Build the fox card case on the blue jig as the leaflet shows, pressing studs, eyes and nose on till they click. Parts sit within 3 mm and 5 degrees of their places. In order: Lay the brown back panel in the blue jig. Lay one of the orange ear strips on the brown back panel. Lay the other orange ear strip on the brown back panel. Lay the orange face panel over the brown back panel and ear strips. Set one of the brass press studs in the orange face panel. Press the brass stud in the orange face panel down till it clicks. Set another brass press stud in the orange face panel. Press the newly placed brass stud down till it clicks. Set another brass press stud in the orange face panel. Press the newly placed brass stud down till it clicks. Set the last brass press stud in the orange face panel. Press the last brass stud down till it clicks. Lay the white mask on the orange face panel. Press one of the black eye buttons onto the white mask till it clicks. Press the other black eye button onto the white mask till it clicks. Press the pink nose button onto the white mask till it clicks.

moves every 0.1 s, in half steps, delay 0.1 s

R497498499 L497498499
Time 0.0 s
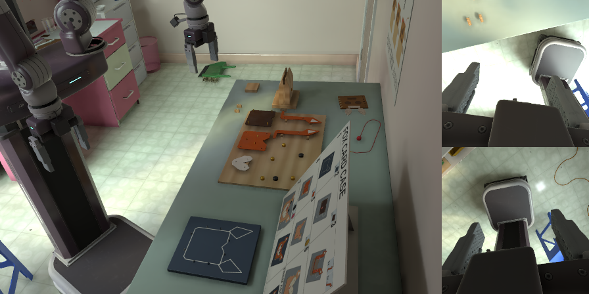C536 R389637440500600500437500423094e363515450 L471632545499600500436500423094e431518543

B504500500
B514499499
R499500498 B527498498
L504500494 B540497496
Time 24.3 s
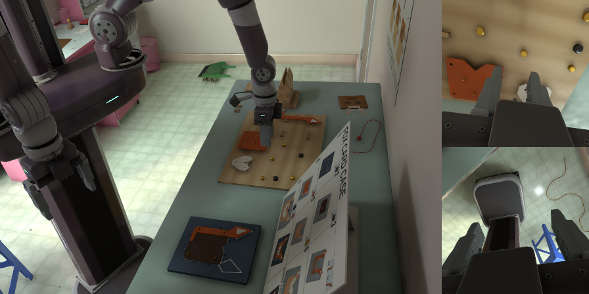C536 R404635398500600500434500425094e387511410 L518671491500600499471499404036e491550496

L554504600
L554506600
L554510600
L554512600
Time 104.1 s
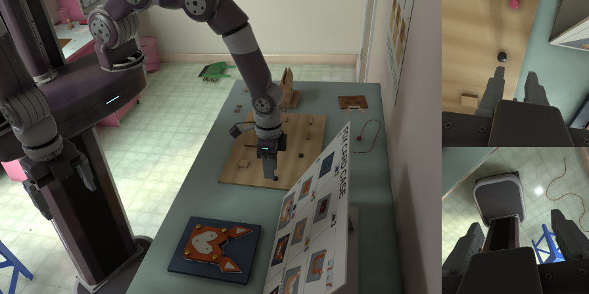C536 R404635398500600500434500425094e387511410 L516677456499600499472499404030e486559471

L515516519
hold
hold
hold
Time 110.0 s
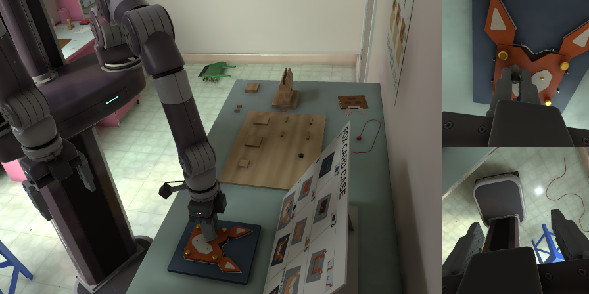C536 R404635398500600500434500425094e387511410 L473681408500600500472500404014e456563438

L500508500
L500508500
L498506501
L499498503
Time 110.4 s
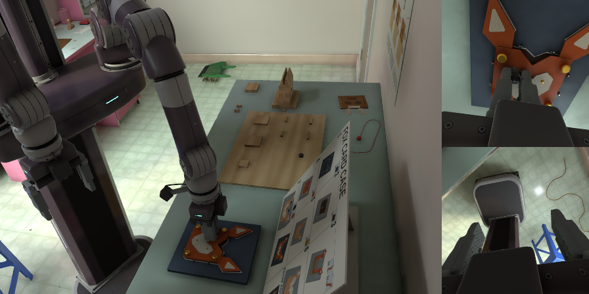C536 R404635398500600500434500425094e387511410 L474682408500600500472500404014e456564438

hold
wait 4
L498502501
L498504501
L499508503
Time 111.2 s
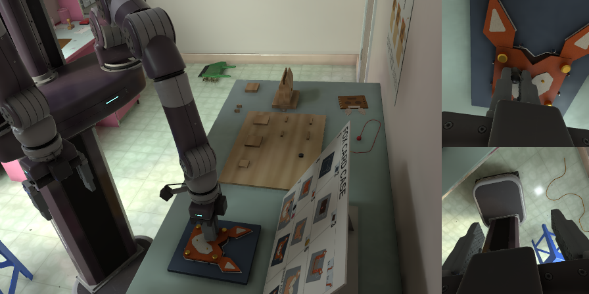C536 R404635398500600500434500425094e387511410 L473682408500600500472500404014e456564438

L499510503
hold
hold
L499504503
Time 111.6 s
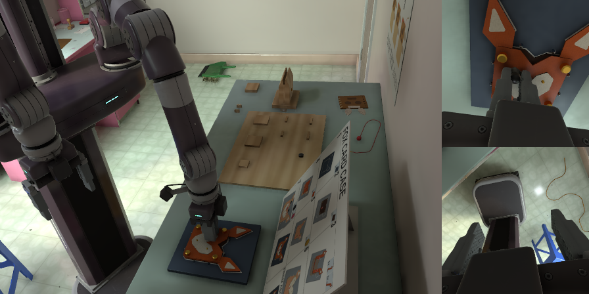C536 R404635398500600500434500425094e387511410 L473682408500600500472500404014e457564438

L499502503
L499500503
hold
hold
L499500503500500500510
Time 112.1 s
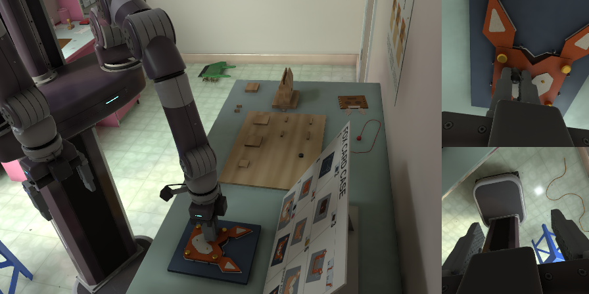C536 R404635398500600500434500425094e387511410 L473682408500600500472500404014e457564438

L499500503500500500509
hold
hold
L499490503
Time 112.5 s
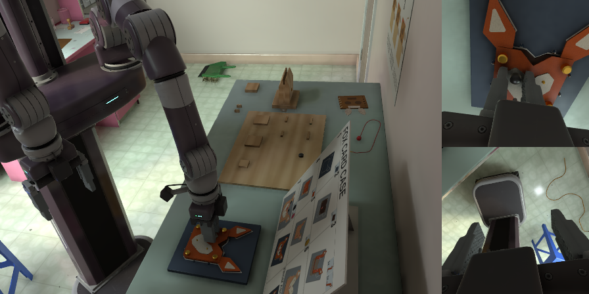C536 R404635398500600500434500425094e387511410 L474682408500600500472500404023e457564438

L500474504
L514460517
L534458538
L553464560500500500507
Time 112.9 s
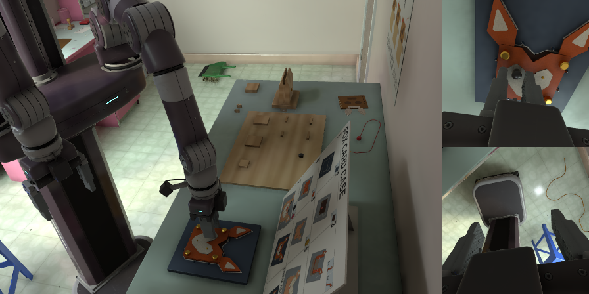C536 R404635398500600500434500425094e387511410 L475677411500600500472500404023e458558441

L565472574
L572480582
L573486585
L574488585
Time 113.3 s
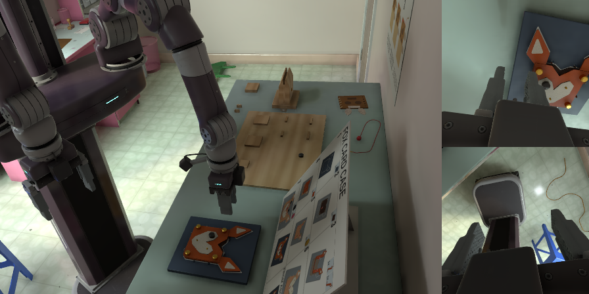C536 R404635398500600500434500425094e387511410 L489672426500600499472499404030e468552452

L574492585
L573494584
L575498584
L575500584
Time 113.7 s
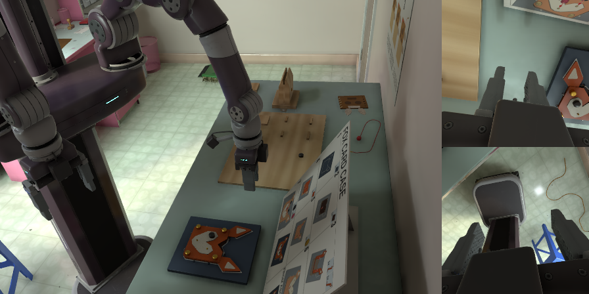C536 R404635398500600500434500425094e387511410 L504670443499600499472499404030e478552464

L574502585
L573504584
L573508584
L573510584
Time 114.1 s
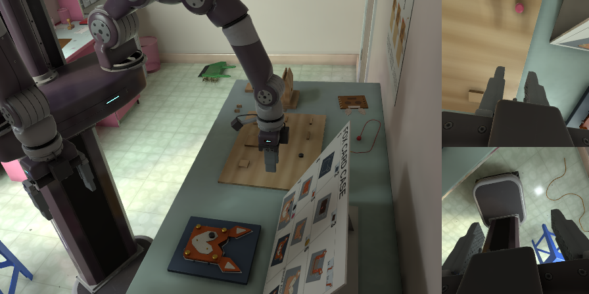C536 R404635398500600500434500425094e387511410 L520671459499600499472499404030e487556476

L573514584
L567518577
L558522569
L546522555
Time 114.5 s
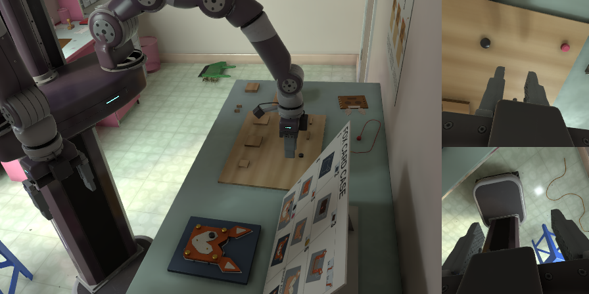C536 R404635398500600500434500425094e387511410 L534675476499600499472499404030e493564487

L533522539
L521516525503500496500
L508506511
hold
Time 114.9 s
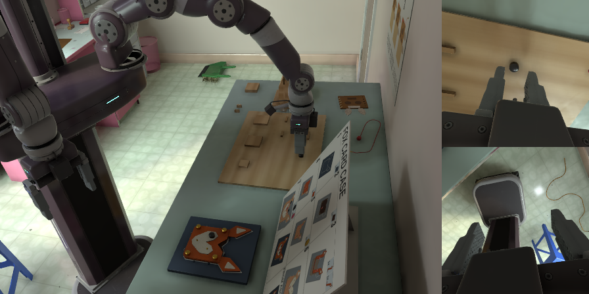C536 R405635398500600500434500425094e387511410 L540679483500600500472500404030e495569490

hold
hold
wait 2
L497496499
L496496497
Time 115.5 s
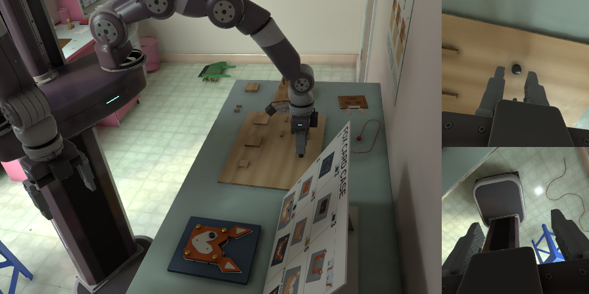C536 R404635398500600500434500425094e387511410 L541679483500600500472500404030e495569490

hold
hold
hold
L498510501
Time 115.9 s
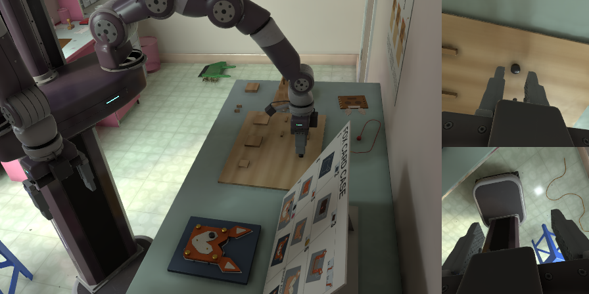C536 R404635398500600500434500425094e387511410 L540679483500600500472500404030e495569490

L497520499
L497522499
L497518499
L498514501
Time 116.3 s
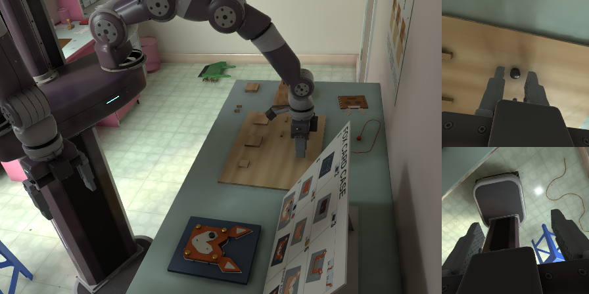C536 R404635398500600500434500425094e387511410 L541683483500600500472500404030e496573490

L498508501
L497502499
L497500499
L497500499
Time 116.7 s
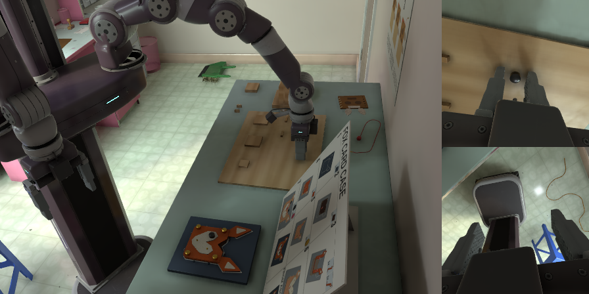C536 R404635398500600500434500425094e387511410 L541685483500600500472500404030e496575490

L498498501500500500470
hold
hold
L497498499
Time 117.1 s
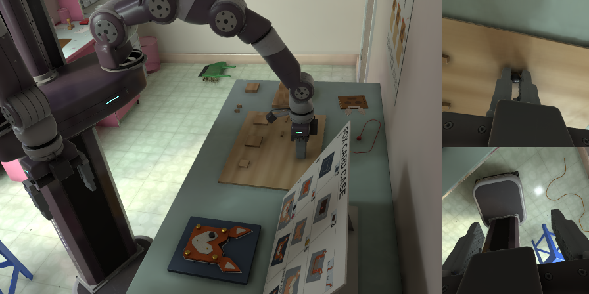C536 R404635398500600500434500425094e387511410 L541685483500600500472500404014e496575490

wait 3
L496480497
L491462491
L471454468
L452458444
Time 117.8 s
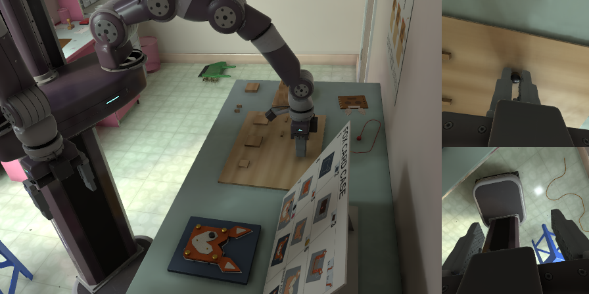C536 R405635398500600500434500425094e387511410 L540681481501600500472500404014e495568488

L437464425
L428472414
L425478411
L422484410
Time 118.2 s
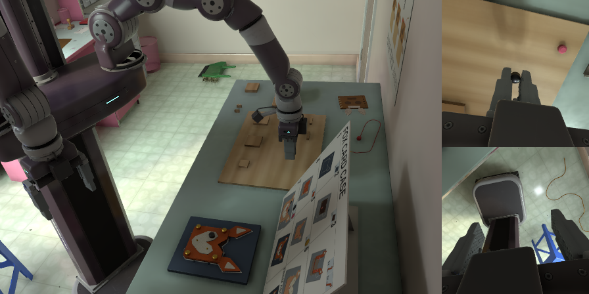C536 R404635398500600500434500425094e387511410 L527674466501600501472501404014e488558477

L422488410
L421490409
L423492408
L423496408
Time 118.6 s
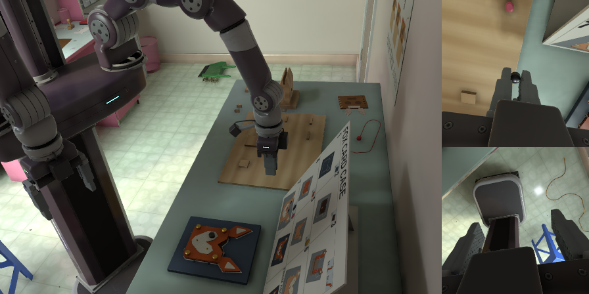C536 R404635398500600500434500425094e387511410 L511672447501600501472501404014e479554464

L421498409
L421500409
L422502410
L424506409
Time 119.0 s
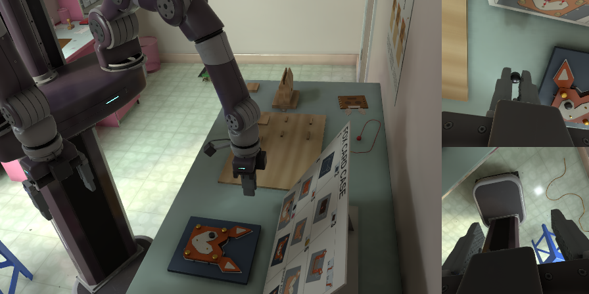C536 R404635398500600500434500425094e387511410 L495672428501600501472501404014e469554451

L424510409
L425512411496500502500
L431516419
L439520429
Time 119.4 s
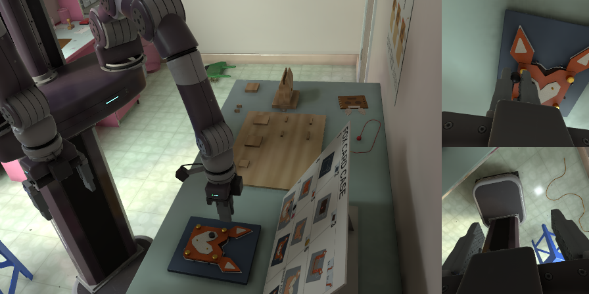C536 R404635398500600500434500425094e387511410 L480674410501600501473501404014e458559440

L452520444
L465518460
L480514476
L490508490
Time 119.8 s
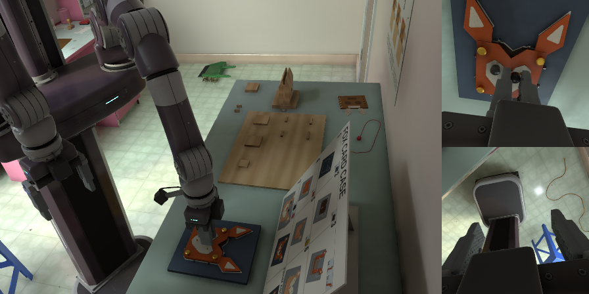C536 R404635398500600500434500425094e387511410 L471678399500600500472500404014e453564435

hold
hold
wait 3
L499500503
hold
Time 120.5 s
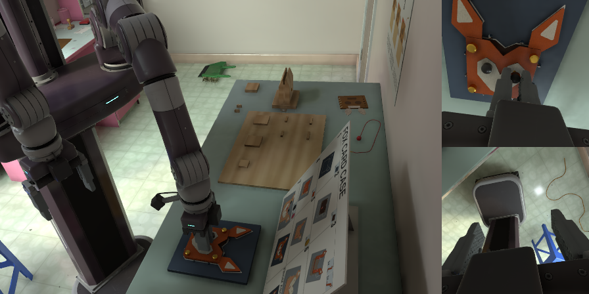C536 R404635398500600500434500425094e387511410 L471679399500600500472500404014e453565435

hold
hold
L501500502
L501504502
L501506502
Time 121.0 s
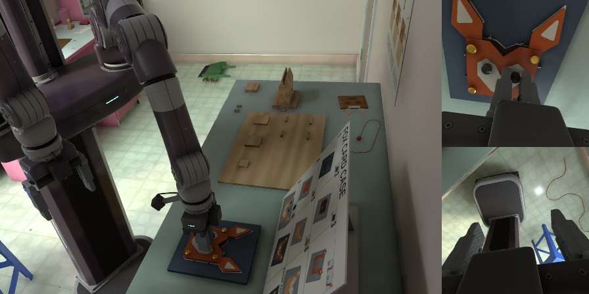C536 R404635398500600500434500425094e387511410 L471680399500600500472500404014e453566435

L499506503
L499508503
L499510503
L500506500
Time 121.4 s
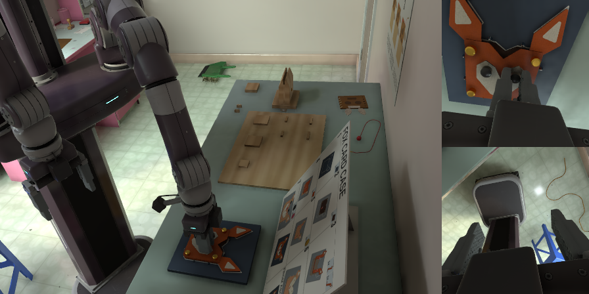C536 R404635398500600500434500425094e387511410 L471682399500600500472500404014e453567435

hold
L499498503
hold
hold
hold
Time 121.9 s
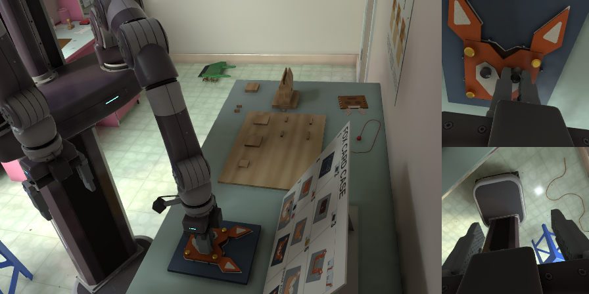C536 R404635398500600500434500425094e387511410 L471682399500600500472500404014e453567435

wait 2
L500502500
L500504500
L499508503
L499510503
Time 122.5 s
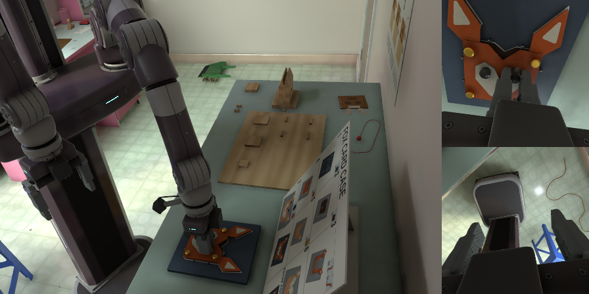C536 R404635398500600500434500425094e387511410 L471682399500600500472500404014e453568435

hold
hold
L499504503
L499502503
hold
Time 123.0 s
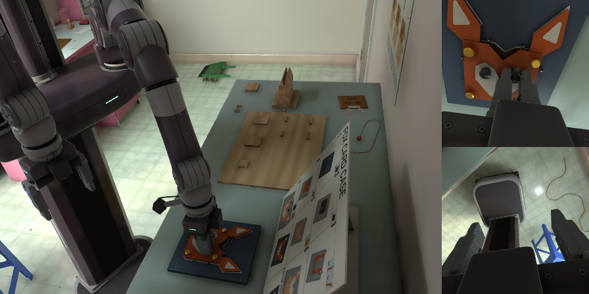C536 R404635398500600500434500425094e387511410 L471682399500600500472500404014e453568435

L499500503
hold
hold
L499500503500500500510
hold
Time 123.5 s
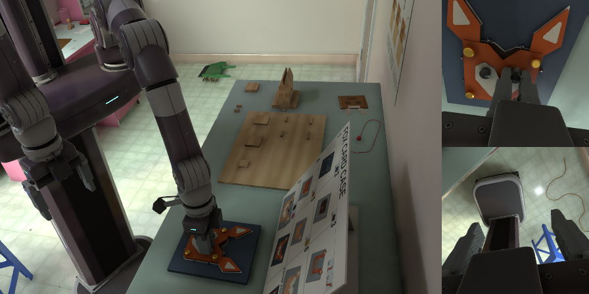C536 R404635398500600500434500425094e387511410 L471682399500600500472500404014e453568435

hold
hold
L499490503
L500474504
L511460517500498500500
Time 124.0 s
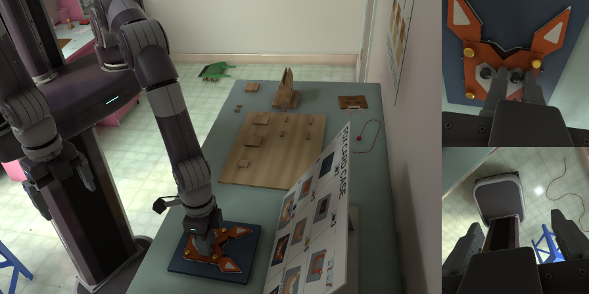C536 R404635398500600500434500425094e387511410 L471681399500600500472500404024e453566435

L528458539500496500500
L548462558500494500503
L561470571500492500500
L569478576502492499500
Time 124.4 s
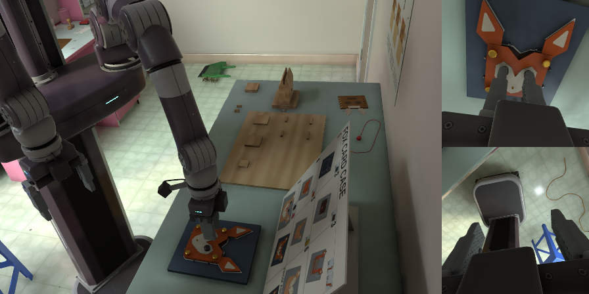C536 R404635398500600500434500425094e387511410 L478673407500600499475499403027e459557442

L573486576503492501500
L575490575503490501500
L578494573502490499500
L580498573501492497500
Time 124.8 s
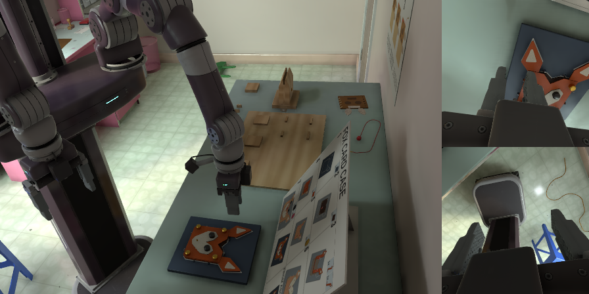C536 R404635398500600500434500425094e387511410 L493670423500600500482500402027e469554451

L584500571500492500500
L584502566500490500500
L585506565502490499500
L586512562501492497500
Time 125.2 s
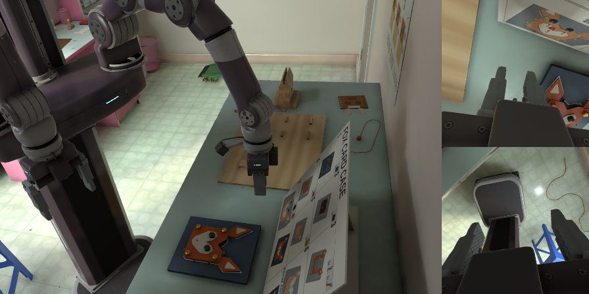C536 R404635398500600500434500425094e387511410 L510671436499600499488499401027e480557461

L587516560501492497500
L581518554501492497500
L572522545502492499500
L558524535501492497500
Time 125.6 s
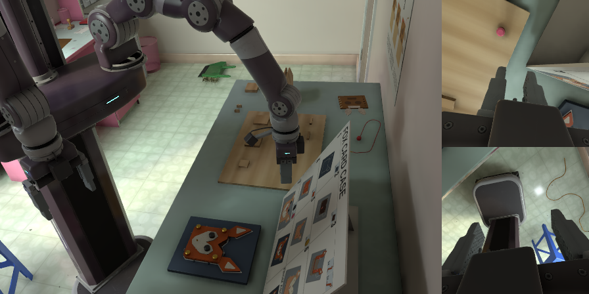C536 R404635398500600500434500425094e387511410 L528675448499600500494500400027e488566469

L540524524501494497500
L524516514501496497500
L508506507
hold
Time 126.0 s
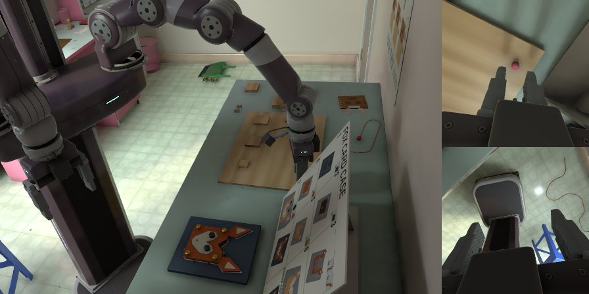C536 R404635398500600500434500425094e387511410 L536679452500600500498500400027e491572472

hold
hold
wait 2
L497498499
hold
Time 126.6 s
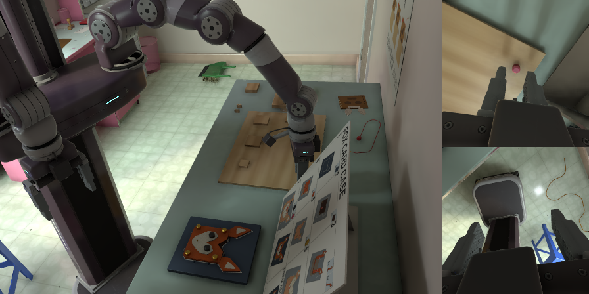C536 R404635398500600500434500425094e387511410 L535679452500600500498500400027e491572472

hold
hold
L500508500
L502520499
L500524500
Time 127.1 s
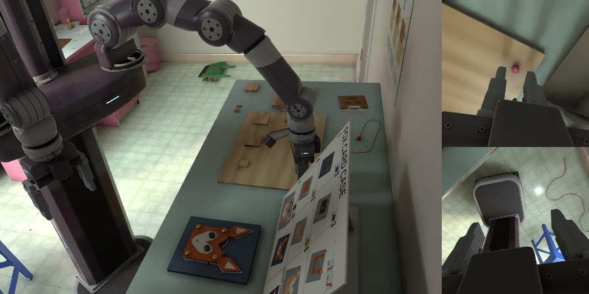C536 R404635398500600500434500425094e387511410 L536681452500600500498500400027e491574471

L500518500
L498512501
L498508501
hold
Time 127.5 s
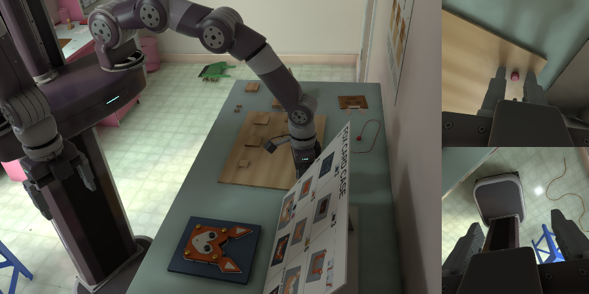C536 R404635398500600500434500425094e387511410 L536685452500600500498500400027e491578471

L498500501
hold
L497500499500500500473
hold
hold
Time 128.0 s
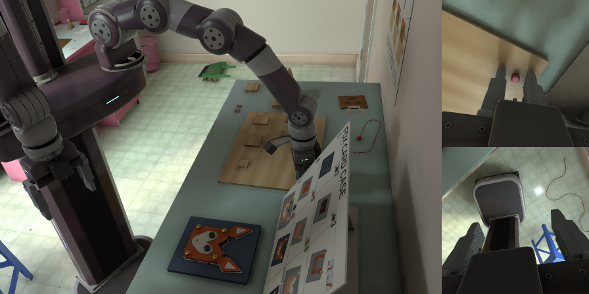C536 R404635398500600500434500425094e387511410 L536685452500600500498500400012e491578471

hold
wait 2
L498480501
L492464498
L467454490500502500500
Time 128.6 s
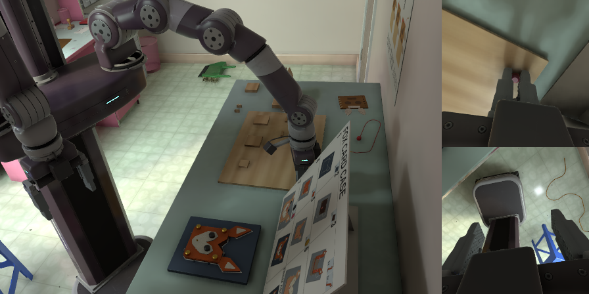C536 R404635398500600500434500425094e387511410 L536683452501600500498500400011e491574471

L441456480500504500500
L421462468501506502500
L409470458501508502500
L405478454499508503500
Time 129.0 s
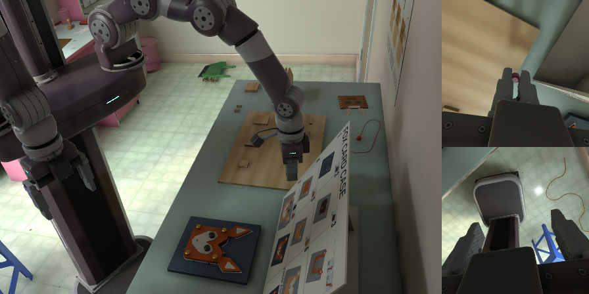C536 R404635398500600500434500425094e387511410 L523675447501600500495500400011e484561466

L405484451499508503500
L406488449501510502500
L406490444501510502500
L407494441498508501500
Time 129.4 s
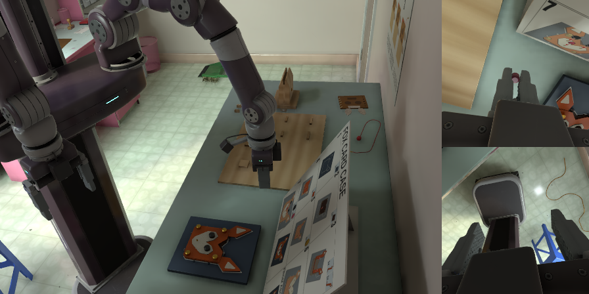C536 R404635398500600500434500425094e387511410 L504672437501600501488501401011e475554457

L409498440498508501500
L412502438498508501500
L414504438499510503500
L416508434499510503500
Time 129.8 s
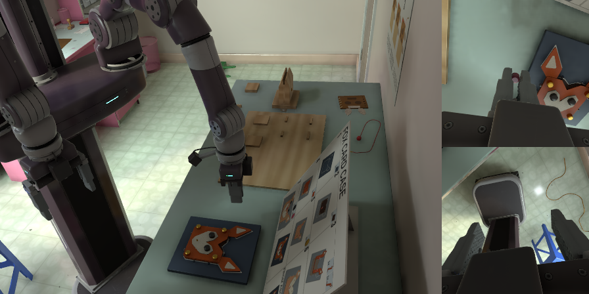C536 R404635398500600500434500425094e387511410 L486672424501600500483500401011e463553448

L418512433498508501500
L425518438498508501500
L436520446498508501500
L452522458498508501500
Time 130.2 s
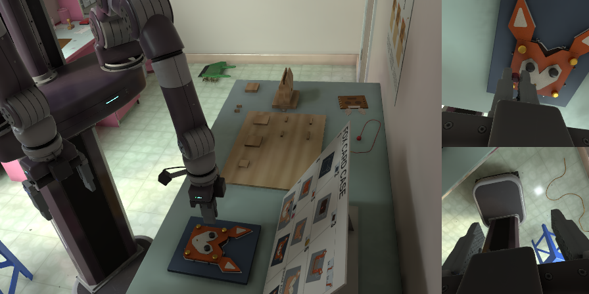C536 R404635398500600500434500425094e387511410 L471675411501600500477501403011e453557439

L466520471500506500500
L479514482498504501500
L489508492
hold
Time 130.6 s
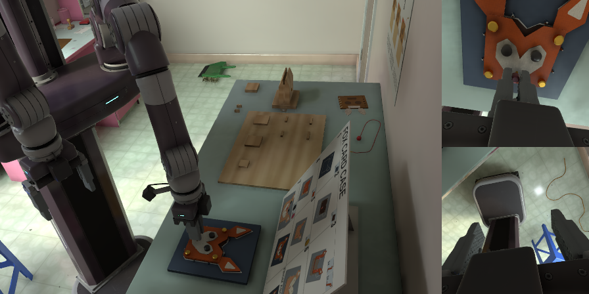C536 R404635398500600500434500425094e387511410 L464679406500600500473500404011e450561437

L498500501
hold
hold
L499500503
L499506503
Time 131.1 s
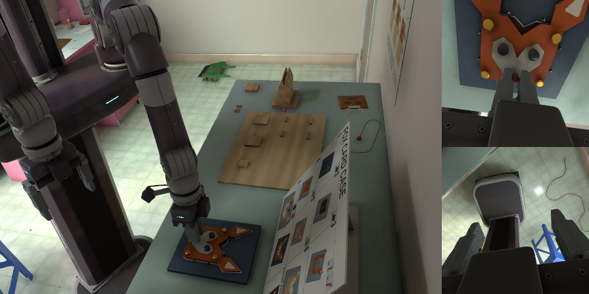C536 R404635398500600500434500425094e387511410 L464679405500600500473500404011e450561436

L499510503500502500500
L501508502
L501506502
L498508501
